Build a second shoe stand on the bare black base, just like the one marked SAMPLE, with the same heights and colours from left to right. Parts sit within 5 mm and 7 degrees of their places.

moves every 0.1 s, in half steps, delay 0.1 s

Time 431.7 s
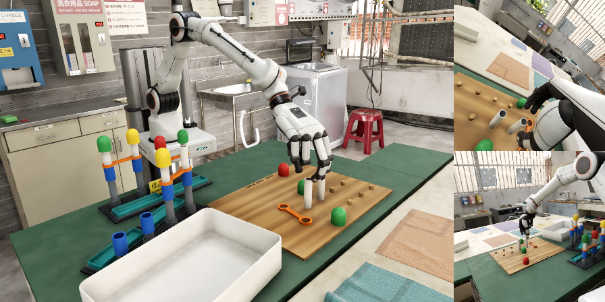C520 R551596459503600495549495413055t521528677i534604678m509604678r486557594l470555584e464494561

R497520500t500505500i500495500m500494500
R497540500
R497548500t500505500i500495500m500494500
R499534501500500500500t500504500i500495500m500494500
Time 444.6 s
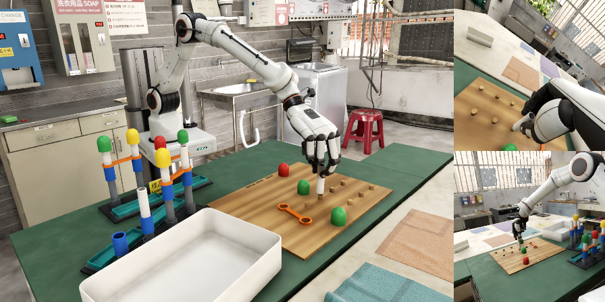C520 R560596469503600495553495415013t522550677i534584678m509586678r486558593l470555584e466493564

R419450458t501509497i499496499m500495498r500500496l501501496
R407468450t501509497i499495498r500500496l501501496
R404478447500498500500t501510497r500501496
R404484450r500501496l500501497
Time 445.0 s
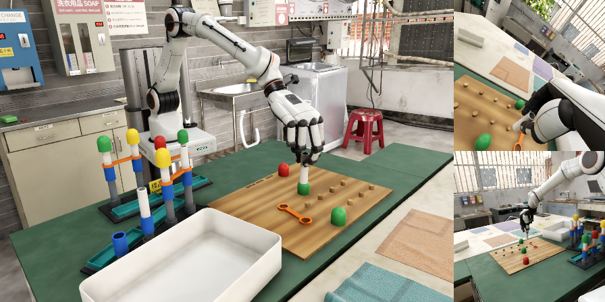C520 R543586459503600495554494416012t522551676i534584678m509586678r486557587l470557578e456489564

R400486449501498501500r500501496l500501497
R403484449501498501500r499501496l500501497
R403486449500496500500
R404486450500496500500r500501497l500501498
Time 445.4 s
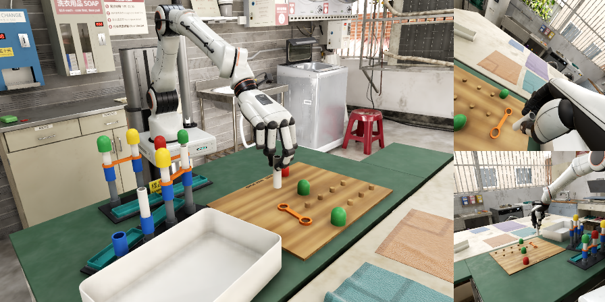C520 R522583448503600496556495417012t522551676i534584678m509586678r486559582l470558574e449487561

R400486449
R403486449500498500500m499494498r500502498l500501499
R403488449499498501500
R403488449500498503500
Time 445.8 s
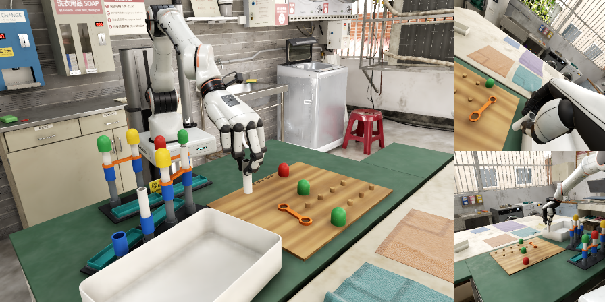C520 R501581437504600496558495419012t522551676i534583678m509586678r486560580l469559572e442488557

R404486450501496501500
R406486452
R406486452499498501500
R404486450499498501500
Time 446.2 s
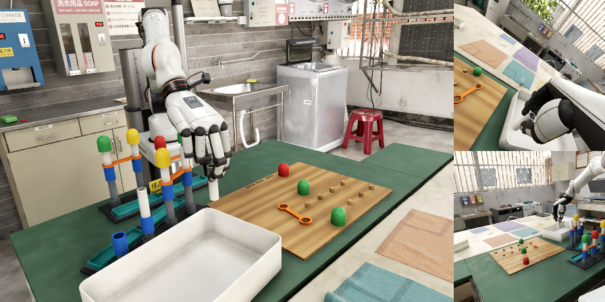C520 R481578426504600497560495420012t522551676i534583678m508586678r486561579l469559572e436491551

R406486452500498500500
R404486450500498500500
R404486450
R406488452500498500500
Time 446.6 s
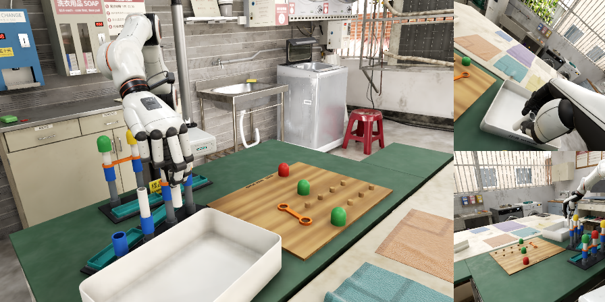C520 R460575415504600497561495421012t522551676i534583678m508586678r486561579l469559572e429498542

R406490452
R412498454499498501500
R426506462
R446518473
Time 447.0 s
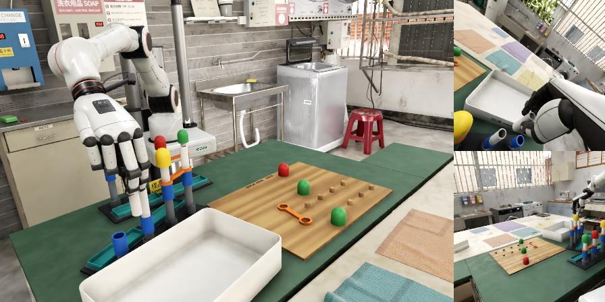C520 R440575405504600497563495423012t522551676i534583678m508586678r486561579l469559572e421509532

R470524486
R490516496t500509497
hold
hold
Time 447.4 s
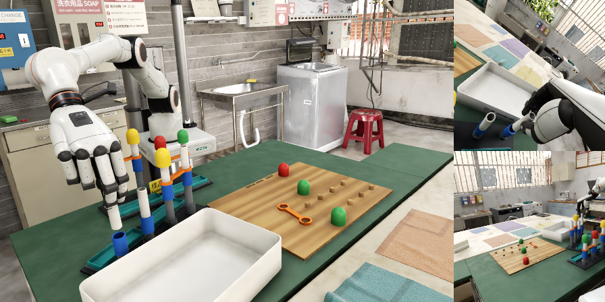C520 R434579402504600497563495422012t522551676i534583678m508586678r486561579l469559572e419512529

hold
hold
hold
R503498503
R504498504
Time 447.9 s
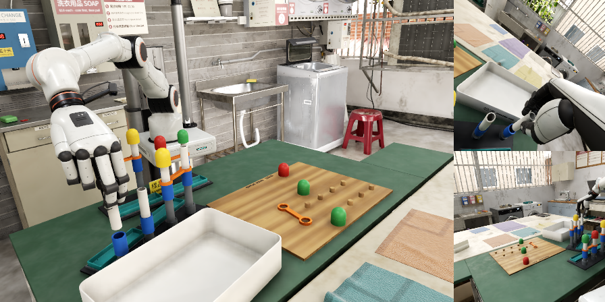C520 R434579402503600497563495422012t522551676i534583677m508586678r486561579l469559572e419512530

hold
R500496503
hold
R500502503497500500500
R500516506493500499500
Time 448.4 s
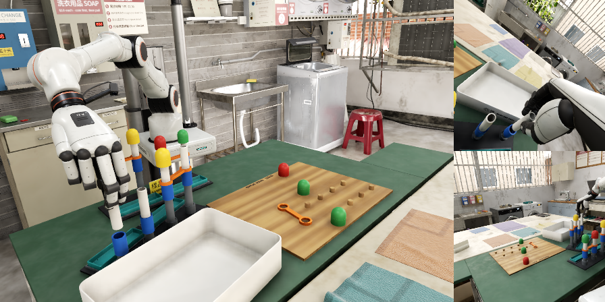C520 R434579402503600496563495422012t522551676i534583677m508586678r486561579l469559572e420511530

R499522507492500500500
R497520506493500502500
R499516504
R500516503
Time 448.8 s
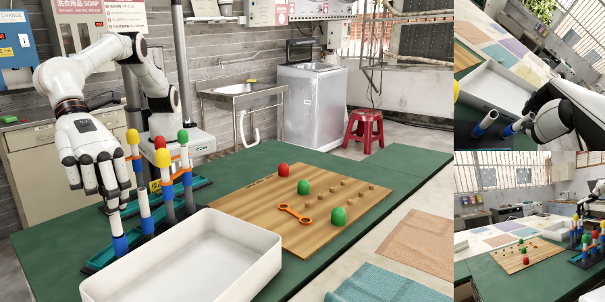C520 R434584402503600491563492423012t522551676i534583677m508586678r486561579l469559572e420508532

R500520503
R501526501
R500522503
R502510504
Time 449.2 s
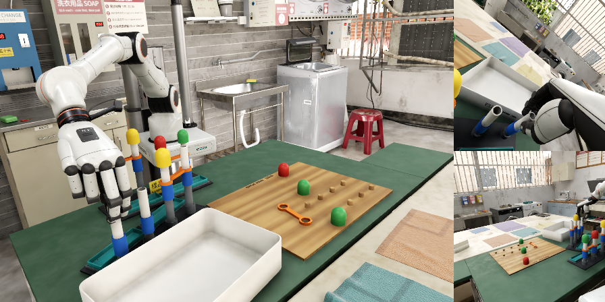C520 R434589402503600492563492423012t522551676i534583677m508586678r486561579l469559572e420509532

R500504503
hold
R500504503t499508498m500494497
hold
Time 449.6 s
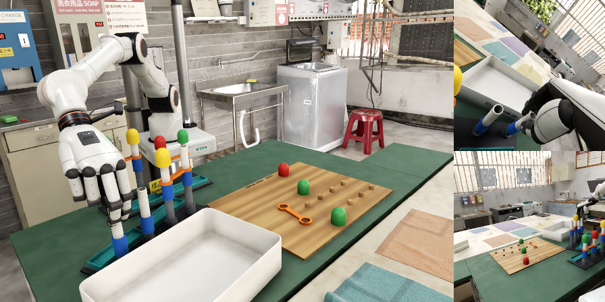C520 R434589402503600491563491423011t522552676i534583677m508586678r486561579l469559572e420509532

Rt500505499i500498500m500497499
R500502503t500501499i500501500m500500501
Rt501500500m500501501
R500500503t500499500i500502500m500502500
R500484503t500498500i500502500m500502499
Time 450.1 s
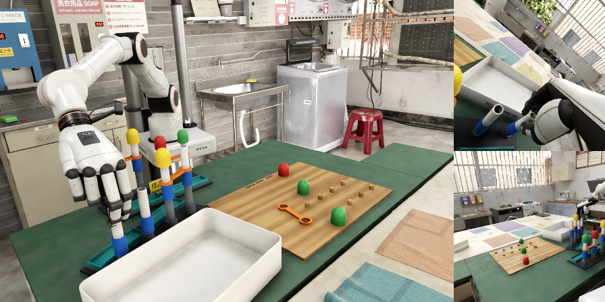C520 R434589402503600491563491423014t522550676i534584677m508587679r486561579l469559572e420509532

R502452504t500498500i500503500m500503500
R502428504t500491500i500508500m500507500r500498503l500499502
R500424503t500486500i500513500m500512500r500497509l501497507
R500444503t500486500i500512500r500499507l501498505
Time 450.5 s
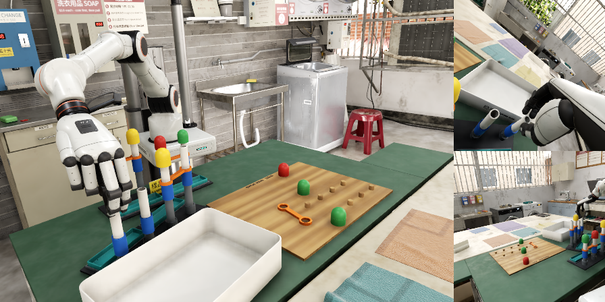C520 R434579402503600491563491423027t521544676i534591678m508593678r486559582l469559574e420507533

R500472503r500499504l502497505
Rr500500503l501498504
Rm501501500l501498504
Rr500500503
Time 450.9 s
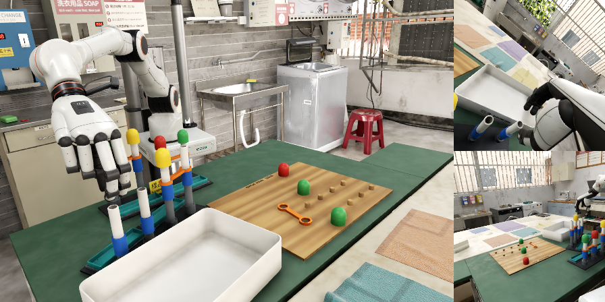C520 R434574402503600491563492423047t521532676i534601678m508601678r486558589l470555581e420507533

Rt500499500i500502501m500500499l500500502
Rt500490502i498513503m499490495
Rt500474503i495524503m498469472r500500501l500501501
Rt500463500i493533500m499462444r500500502l500501501
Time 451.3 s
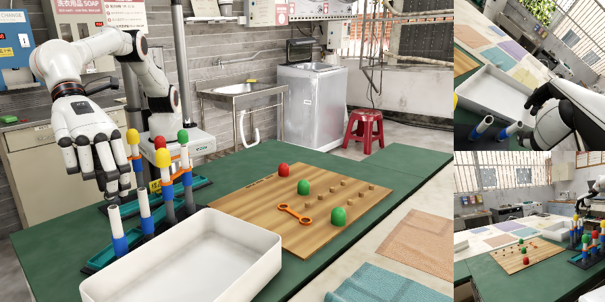C520 R434574402503600491563492423059t521520679i532615681m508585667r486558592l470555583e420507533

Rt500466497i491528497m501476444
Rt500478496i492521495m502495464
Rm501500485
Rm500501494
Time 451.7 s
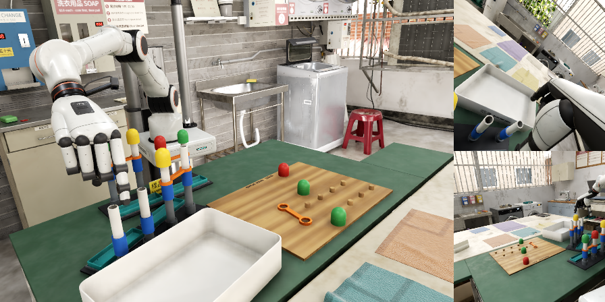C520 R434574402503600491563491423098t521485675i521647676m509562608r486558593l470555584e420507533

Ri500501500
Rm500500499
hold
hold
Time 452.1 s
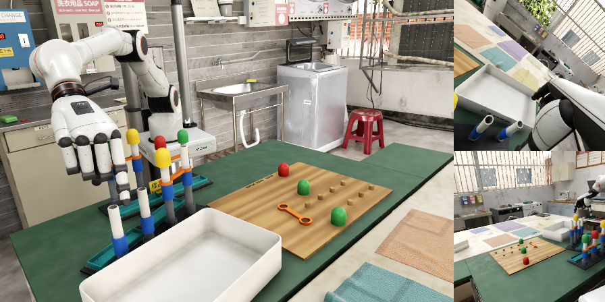C520 R434574402503600491563491423100t521484675i521648676m509562606r486558593l470555584e420507533

R512468508t500505501i500496501
R526440516500496500500t500510502i500490502
R555434529500490500500t500512501i500489501
R578454539500484500500t500513500i500488500
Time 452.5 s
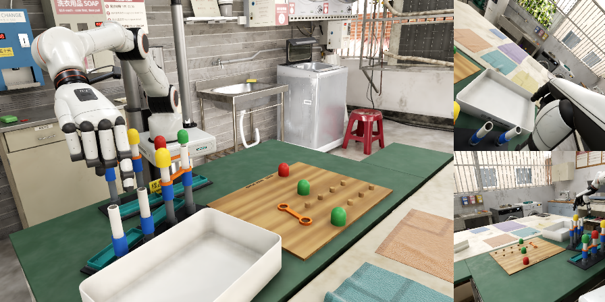C520 R440564405504600491565491425084t521494677i521638678m509562606r486558593l469555584e422504536

R592476544501480501500t500510500i500489500
R597488545503476500500t500511500i500488500
R598498547503474500500t500512500i500487500
R595502547503472500500t500511500i500488500
